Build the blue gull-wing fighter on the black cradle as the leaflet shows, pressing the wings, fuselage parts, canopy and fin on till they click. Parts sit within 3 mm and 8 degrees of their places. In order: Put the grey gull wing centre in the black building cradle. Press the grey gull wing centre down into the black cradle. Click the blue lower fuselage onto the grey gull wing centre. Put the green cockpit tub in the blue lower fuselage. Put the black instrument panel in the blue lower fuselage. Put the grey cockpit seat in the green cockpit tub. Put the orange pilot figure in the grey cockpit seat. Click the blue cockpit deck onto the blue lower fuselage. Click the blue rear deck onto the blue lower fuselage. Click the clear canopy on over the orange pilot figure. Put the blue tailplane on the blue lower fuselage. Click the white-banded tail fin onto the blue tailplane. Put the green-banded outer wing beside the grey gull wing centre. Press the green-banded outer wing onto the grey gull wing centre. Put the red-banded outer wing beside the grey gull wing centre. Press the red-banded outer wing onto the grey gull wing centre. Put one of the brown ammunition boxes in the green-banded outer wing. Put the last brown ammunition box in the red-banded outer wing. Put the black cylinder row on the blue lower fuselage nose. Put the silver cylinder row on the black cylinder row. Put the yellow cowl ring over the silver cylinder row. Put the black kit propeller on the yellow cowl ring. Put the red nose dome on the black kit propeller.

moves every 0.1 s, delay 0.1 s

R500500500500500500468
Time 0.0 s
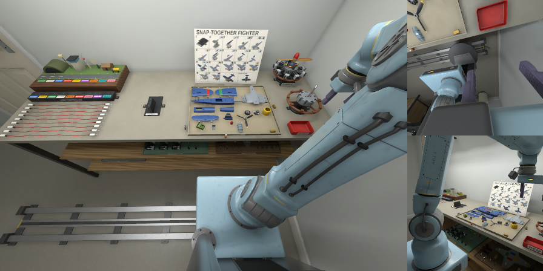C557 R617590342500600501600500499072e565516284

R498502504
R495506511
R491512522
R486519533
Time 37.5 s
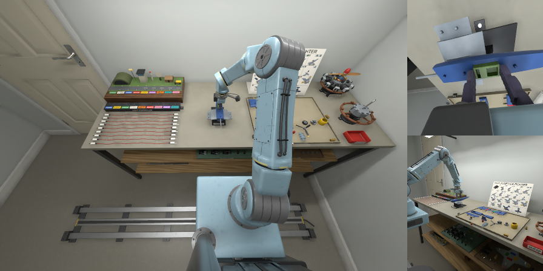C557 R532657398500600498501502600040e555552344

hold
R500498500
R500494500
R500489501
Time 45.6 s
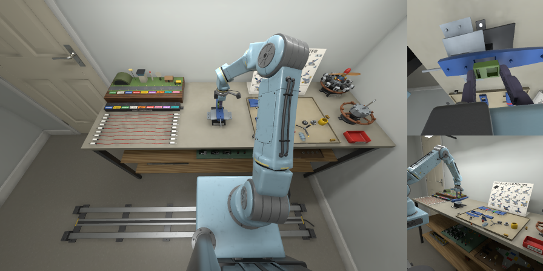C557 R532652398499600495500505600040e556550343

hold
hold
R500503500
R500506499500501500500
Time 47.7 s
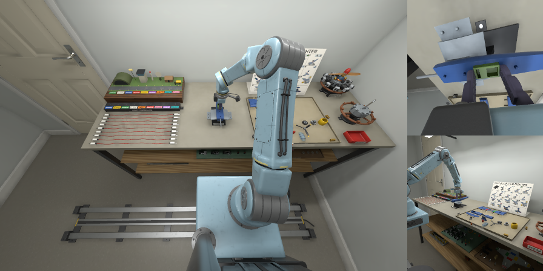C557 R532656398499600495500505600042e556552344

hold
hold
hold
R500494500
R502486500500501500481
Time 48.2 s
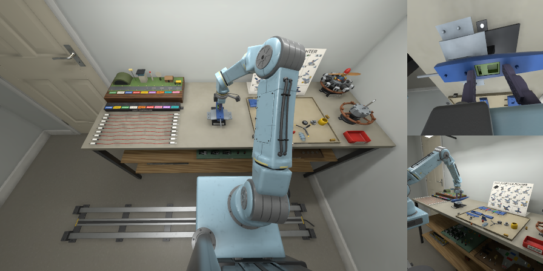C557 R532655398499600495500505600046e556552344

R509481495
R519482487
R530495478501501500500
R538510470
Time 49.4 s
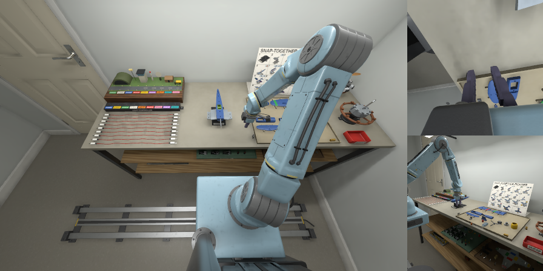C557 R575666363500600500505500600027e579542329

R525517480
R516515487
R507509495
R502504498
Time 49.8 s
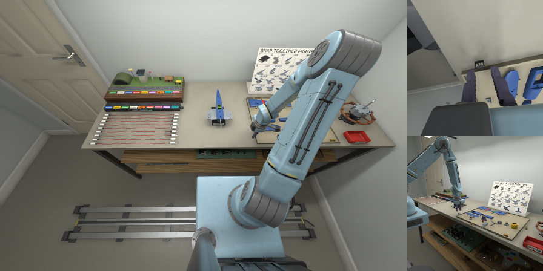C557 R582672357501600500506500600027e583544330

hold
hold
hold
R500506501
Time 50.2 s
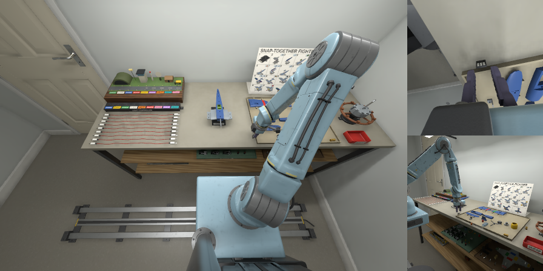C557 R582672357501600500506500600027e583544330

R500513501
R500514501
R500510500
hold
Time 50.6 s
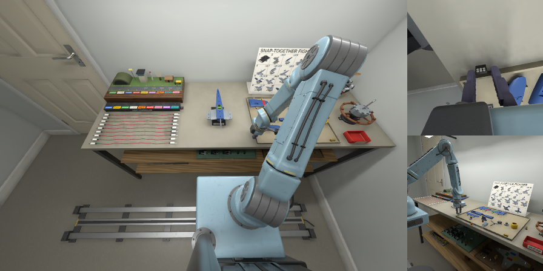C557 R582677357501600500506500600027e582548334

hold
R500500500
R500500500500500500474
hold
R500500500
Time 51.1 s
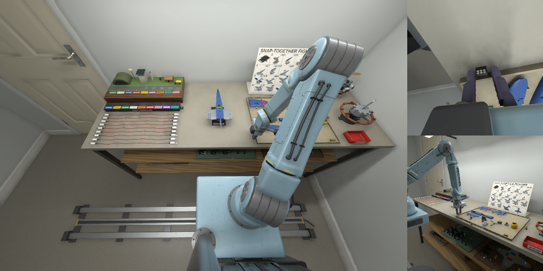C557 R582677357501600500505500600024e582548334

hold
hold
hold
R500498500
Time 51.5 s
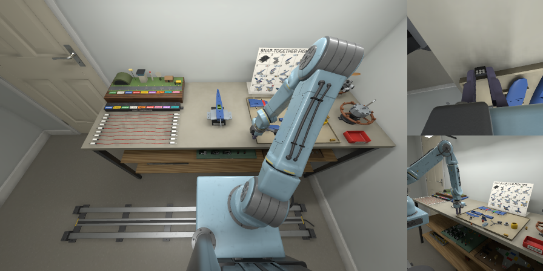C557 R582677357501600500505500600019e582548334

R500495500
R500490500
R500485500
R500484500
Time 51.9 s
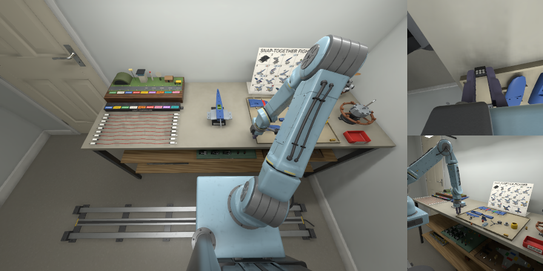C557 R582674357501600500505500600019e583545331

R500488500
R500494500
R500498500
hold
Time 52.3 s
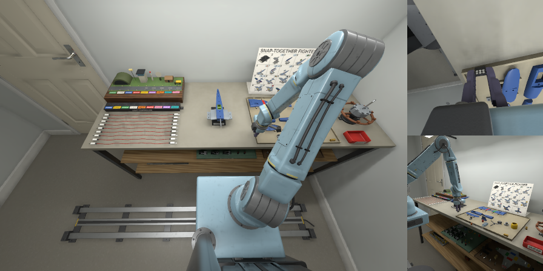C557 R582670357501600500505500600019e583543328

hold
R497496503500503500500
R493491505500507500500
R488484509501512500500
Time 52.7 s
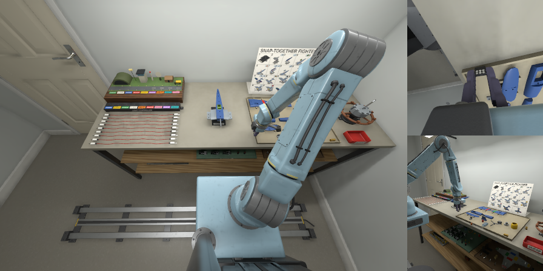C557 R581668358501600500510500599019e582542328

R485480512500517500500
R483477514500519500500
R481478514500519500500
R480478515500519500500
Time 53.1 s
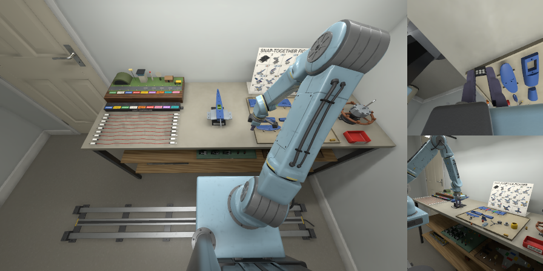C557 R574659364501600500537499593019e575537325

R480480516500519500500
R479483517500519501500
R477486517500519501500
R476489519500519500500
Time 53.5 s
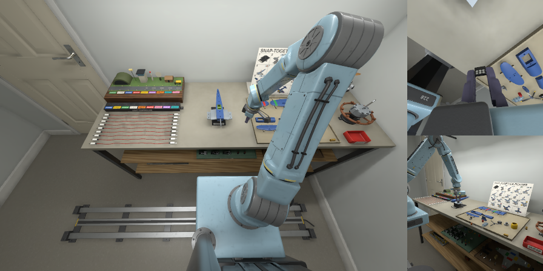C557 R565651371500600501562500579019e567534324

R475493519500519500500
R474496520500519500500
R475499519500519500500
R474500520500519500500
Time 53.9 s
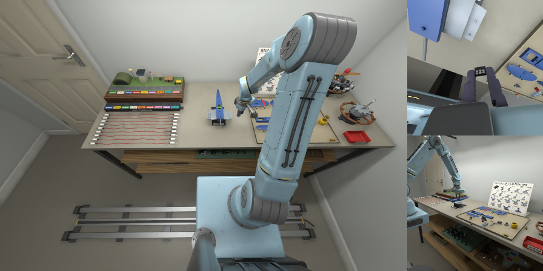C557 R554649380500600501582500557019e558536328

R474500520500519500500
R475500520500519500500
R474500520500520500500
R474501520500519500500
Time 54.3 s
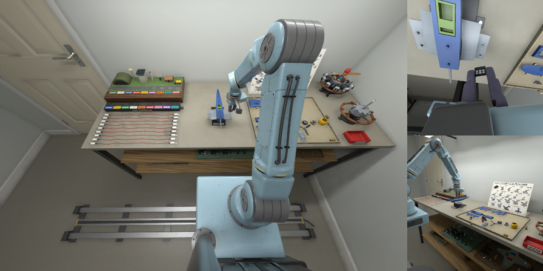C557 R543649389500600501595500531019e549539333

R474501520500519500500
R476502518500518500500
R478503517500516500500
R484505512500511500500
